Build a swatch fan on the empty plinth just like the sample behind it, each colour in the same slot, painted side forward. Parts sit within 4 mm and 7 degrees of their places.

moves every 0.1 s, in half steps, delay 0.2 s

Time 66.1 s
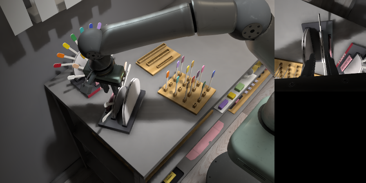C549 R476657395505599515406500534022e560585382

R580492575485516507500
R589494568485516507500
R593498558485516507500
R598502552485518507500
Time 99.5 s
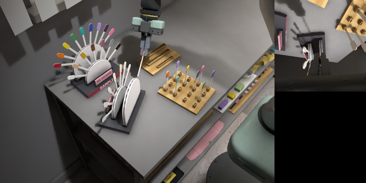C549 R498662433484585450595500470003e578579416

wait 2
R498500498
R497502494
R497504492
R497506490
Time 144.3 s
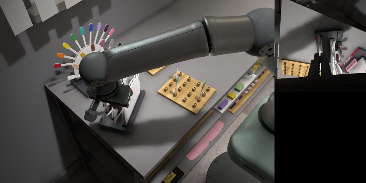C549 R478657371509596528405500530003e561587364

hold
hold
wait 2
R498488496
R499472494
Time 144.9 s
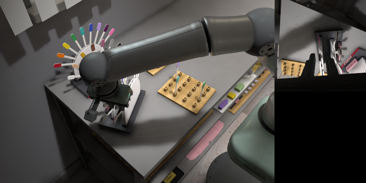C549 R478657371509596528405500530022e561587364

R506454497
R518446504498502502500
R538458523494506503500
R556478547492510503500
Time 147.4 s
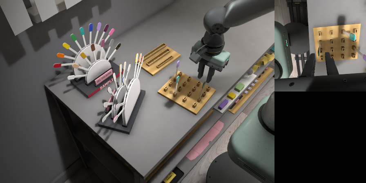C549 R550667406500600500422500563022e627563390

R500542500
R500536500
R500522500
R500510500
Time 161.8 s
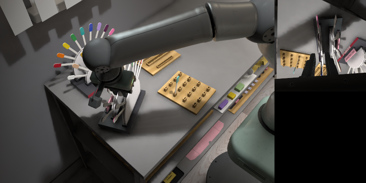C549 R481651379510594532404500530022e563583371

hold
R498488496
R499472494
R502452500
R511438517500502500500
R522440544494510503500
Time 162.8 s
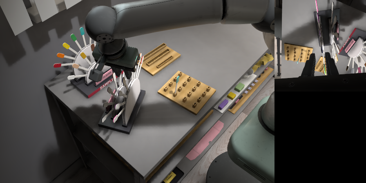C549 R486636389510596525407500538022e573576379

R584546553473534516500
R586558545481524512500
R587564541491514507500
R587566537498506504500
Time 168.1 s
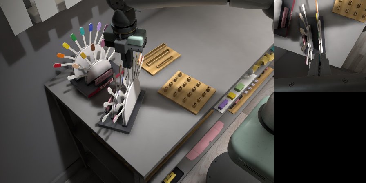C549 R486639396500600500596500471003e575575379

hold
R502504502
R502508502
R502510502
R500510500
R500510500
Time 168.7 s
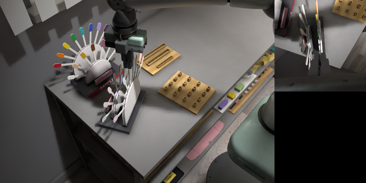C549 R486641396500600500596500471003e575575379

R500512500
R500512500
R500512500
R500512500
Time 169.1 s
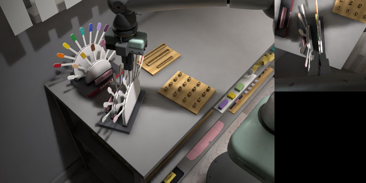C549 R486643396500600500596500471003e575575379

R500510500
R500510500
R500508500
R500504500500500500519
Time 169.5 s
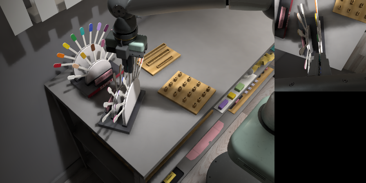C549 R486645396500600500596500471003e574575379

hold
hold
hold
hold
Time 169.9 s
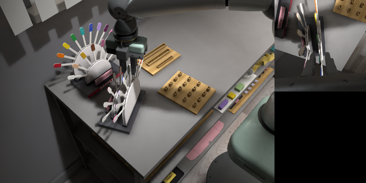C549 R486646396500600500596500471022e574575379

hold
hold
hold
hold
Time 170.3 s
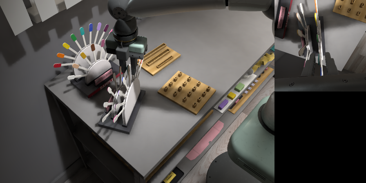C549 R486646396500600500596500471022e574575379

R500486500500500500540
R502470500500500500540
R508444499500500500540
R520422500500500500540
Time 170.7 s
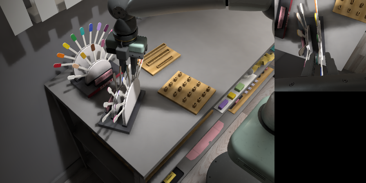C549 R486644396500600500596500471047e575575379

R549416496500500500538
R573426492
R581448489
R571472490
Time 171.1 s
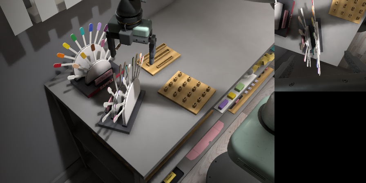C549 R494628396499600500596501471110e586570380

R551486490
R531492493
R514498497
R504500498
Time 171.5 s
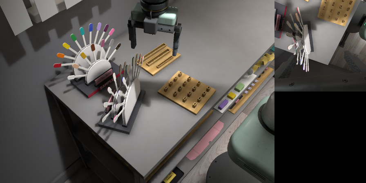C549 R508622394499600500596501470110e598566382

hold
hold
hold
hold
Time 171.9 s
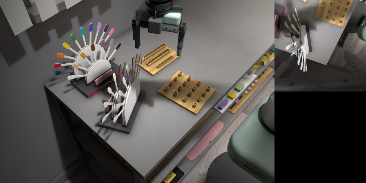C549 R509622393500600500596500471110e598566382

hold
hold
hold
hold
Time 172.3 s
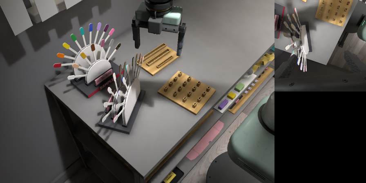C549 R509622393500600500596500471110e598566382

hold
hold
hold
hold
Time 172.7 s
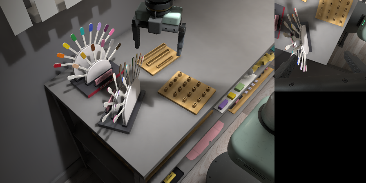C549 R509622393500600500596500471110e598566382

done
